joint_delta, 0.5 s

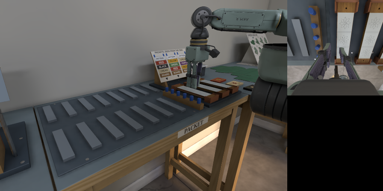R joints 89 111 -68 127 -61 95 -138, 547 -116 67, 0 -1 -100, 1 -100 1, 24. Torso joints 585. Base. Camera 151 440 260, 75 -55 -36, -59 -80 -1

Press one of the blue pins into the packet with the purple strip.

R421491506536503489612500 B500500500
